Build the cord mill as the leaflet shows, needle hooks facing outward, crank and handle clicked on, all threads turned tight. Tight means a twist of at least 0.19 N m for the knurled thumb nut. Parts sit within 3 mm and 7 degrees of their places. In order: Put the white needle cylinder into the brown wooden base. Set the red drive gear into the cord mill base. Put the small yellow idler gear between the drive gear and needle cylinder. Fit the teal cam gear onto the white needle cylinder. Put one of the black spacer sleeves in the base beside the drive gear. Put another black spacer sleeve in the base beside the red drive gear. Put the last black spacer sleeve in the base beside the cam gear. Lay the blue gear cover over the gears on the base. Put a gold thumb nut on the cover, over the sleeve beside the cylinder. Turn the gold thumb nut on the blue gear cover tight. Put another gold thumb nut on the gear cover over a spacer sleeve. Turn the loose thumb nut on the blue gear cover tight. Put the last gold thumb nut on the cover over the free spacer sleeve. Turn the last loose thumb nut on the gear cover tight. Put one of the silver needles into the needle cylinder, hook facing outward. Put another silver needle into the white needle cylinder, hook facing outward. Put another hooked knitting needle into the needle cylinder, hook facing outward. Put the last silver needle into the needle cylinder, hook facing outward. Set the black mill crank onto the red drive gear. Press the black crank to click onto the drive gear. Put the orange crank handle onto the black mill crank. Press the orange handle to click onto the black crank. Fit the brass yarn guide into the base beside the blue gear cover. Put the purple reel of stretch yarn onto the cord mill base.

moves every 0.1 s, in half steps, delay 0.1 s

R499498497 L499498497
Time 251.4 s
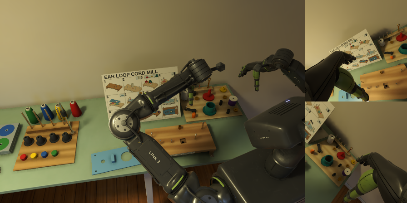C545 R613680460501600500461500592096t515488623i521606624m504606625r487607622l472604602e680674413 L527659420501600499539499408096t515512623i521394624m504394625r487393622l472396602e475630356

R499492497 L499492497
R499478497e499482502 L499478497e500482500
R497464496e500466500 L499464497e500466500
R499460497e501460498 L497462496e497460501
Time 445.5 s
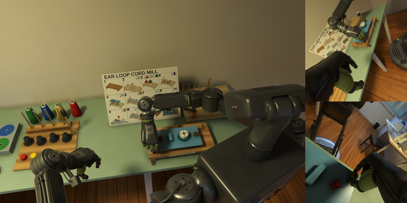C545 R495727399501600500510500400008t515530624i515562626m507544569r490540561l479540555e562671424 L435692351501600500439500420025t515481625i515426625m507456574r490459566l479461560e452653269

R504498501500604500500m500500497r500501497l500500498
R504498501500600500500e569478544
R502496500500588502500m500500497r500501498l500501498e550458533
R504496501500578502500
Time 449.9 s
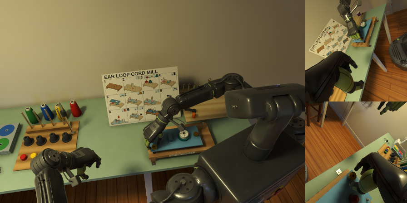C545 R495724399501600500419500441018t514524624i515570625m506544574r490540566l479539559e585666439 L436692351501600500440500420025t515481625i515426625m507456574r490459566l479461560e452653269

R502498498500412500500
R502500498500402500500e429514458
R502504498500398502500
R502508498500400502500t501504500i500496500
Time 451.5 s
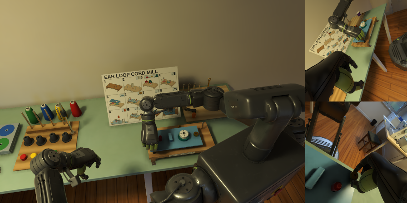C545 R495727399501600501503501400009t514529624i515562625m506544571r490540563l479539557e562671424 L435692351501600500440500420025t515481625i515426625m507456574r490460566l479461560e452653269

R504498501500604502500m500500497l500500498
R504496501500602502500t503514496i503485495m500500497r500500497l500500498
R502496500498588502500m500500497l500500498e554458534
R502496500500576502500
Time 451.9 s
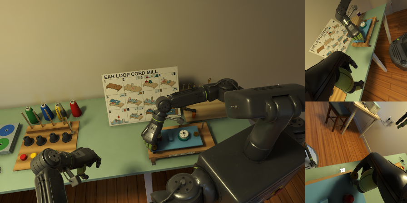C545 R495727399501600500435501424009t514530624i516562625m506544568r490540560l479540554e579670436 L436692351501600500440500420025t515481625i515426625m507456574r490459566l479461560e452653269

R504498499500572500500m500500497r500501497l500501498e520464513
R505498497500570500500e517504506
R506498497500570500500e518538502
R505498497500574500500t505514496m500501498r500501499l500501499e507572491
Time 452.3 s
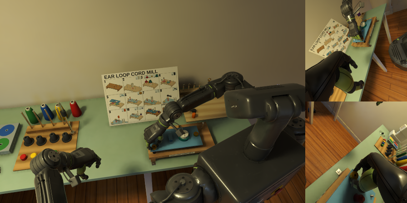C545 R495727399501600500406501466009t513530624i516563625m506544564r490541557l478541552e585664440 L435692351501600500440500420025t515481625i515426625m507456574r490459566l479461560e452653269

R504498499500586500500e495582481
R504498499500598500500
R505498497502604500500i501484495r499501499
R505498497502604500500
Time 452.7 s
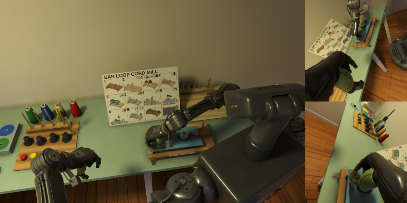C545 R495727400501600499405501531009t515530623i516563625m506545563r490542556l478542551e584678436 L436692351501600500439500420025t515481625i515426625m507456574r490459566l479461560e452653269

R503498496502604500500e424514451
R503498496502600500500
R503496496502584500500e434506450
R503498496500562500500e448488465
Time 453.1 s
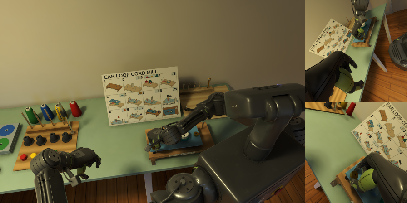C545 R495727400500600500450500587009t516530624i515563625m506545563r489542556l478542551e570682427 L435692351501600500440500420025t515481625i515426625m507456574r490459566l479461560e452653269

R503498496500534498500t502512496i503483494r500501500
hold
hold
hold
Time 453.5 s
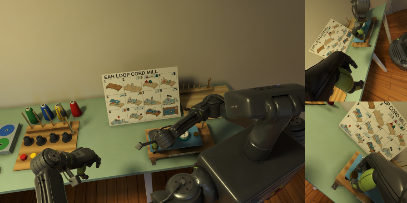C545 R495727400500600500470500595009t516530623i515563625m506545563r490543556l478542551e564681423 L435692351501600500439500420025t515481625i515426625m507456574r490459566l479461560e452653269

R503496496t501508498i502489497
Rt500502500i500497500
Rt500498500i500502500
Rt500496500i500503500
Ri500503500
Rt500498500i500502500
hold
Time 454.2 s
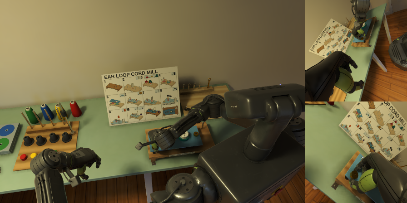C545 R495727399500600500469500595014t516527624i515567626m506545563r490543556l478542551e564681422 L436692351501600500440500420025t515481625i515426625m507456574r490459566l479461560e452653269

Rm500500501r500499501l500500501
Rt500499501i500501500m500499505r500498503l500498504
R502496500t499498501i500502500m500499506r501497504l500499503
R502494500500492502500m500500506r500499506l501498505
R502490500500470502500m500500503r500499504l500500503
